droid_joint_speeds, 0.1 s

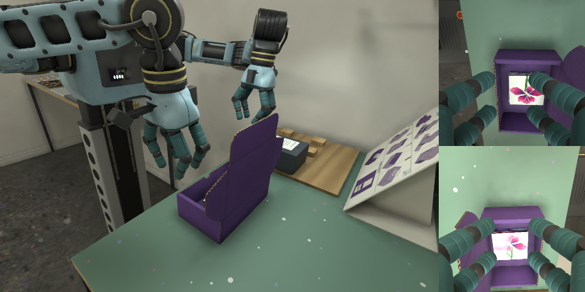R joints 96 38 -86 81 99 -95 -136, 540 -179 214, -2 10 -99, -100 1 3, 30, tips 19 -23 131, 19 23 131, -19 23 131, -19 -23 131. L joints 83 28 -67 84 87 -106 -126, 513 108 218, -6 -10 -99, 100 -1 -6, 30, tips 19 23 131, 19 -23 131, -19 -23 131, -19 23 131. Torso joints 697. Base. Camera 804 -395 416, -55 70 -45, 78 63 3

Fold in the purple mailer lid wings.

[0.00, -0.19, -0.01, -0.30, -0.02, 0.00, -0.11, 0.75, 0.000, 0.036, 0.000, 0.000, -0.030, 0.000, 0.000, -0.025, -0.001, 0.000, 0.028, 0.001, 0.06, -0.14, -0.03, -0.37, -0.06, 0.01, -0.23, 0.75, 0.000, -0.027, -0.004, 0.000, 0.032, 0.000, 0.000, 0.030, -0.004, 0.000, -0.026, 0.000, 0.000, 0.000, 0.000, 0.00]
